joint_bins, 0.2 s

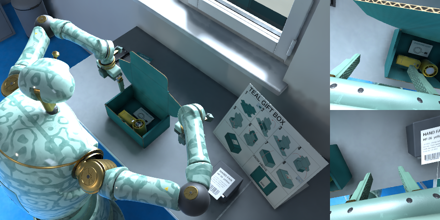R joints 140 66 -119 118 135 -104 81, 466 -319 182, -1 -1 -100, 1 -100 1, 60. L joints 118 41 -95 119 130 -106 113, 472 149 169, 5 0 -100, 3 -100 0, 110. Torso joints 177. Base. Camera -2 -669 1261, 40 41 -82, 71 -70 0

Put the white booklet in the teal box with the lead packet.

128 128 128 128 128 128 128 138 124 161 130 132 116 126 105 255 128 128 128 128
